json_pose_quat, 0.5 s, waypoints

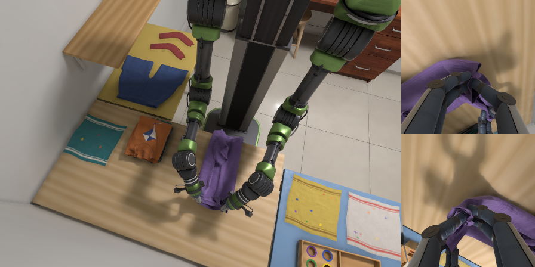R 613 -83 99, 13 24 -96, -83 -51 -24, 0, tips 0 -8 144, 12 6 145, -12 6 146. L 612 45 97, 13 -24 -96, 82 -51 24, 0, tips 0 10 145, 12 -3 145, -12 -2 146. Base. Camera 727 -52 1081, -39 -11 -91, -30 95 1
{"right": {"position": [0.613, -0.083, 0.099], "rotation": [0.138, -0.869, 0.475, 0.001], "gripper": 0.000, "thumb": [0.000, -0.008, 0.144], "index": [0.012, 0.006, 0.145], "middle": [-0.012, 0.006, 0.146]}, "left": {"position": [0.612, 0.045, 0.097], "rotation": [0.137, 0.870, 0.473, -0.001], "gripper": 0.000, "thumb": [0.000, 0.010, 0.145], "index": [0.012, -0.003, 0.145], "middle": [-0.012, -0.002, 0.146]}, "base": [0.000, 0.000, 0.000]}

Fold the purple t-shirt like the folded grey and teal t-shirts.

{"right": {"position": [0.589, -0.083, 0.121], "rotation": [0.180, -0.867, 0.464, -0.033], "thumb": [0.000, 0.012, 0.133], "index": [0.012, -0.009, 0.138], "middle": [-0.012, -0.010, 0.138]}, "left": {"position": [0.589, 0.046, 0.119], "rotation": [0.176, 0.868, 0.462, 0.034], "thumb": [0.000, -0.011, 0.134], "index": [0.012, 0.011, 0.138], "middle": [-0.012, 0.014, 0.137]}}
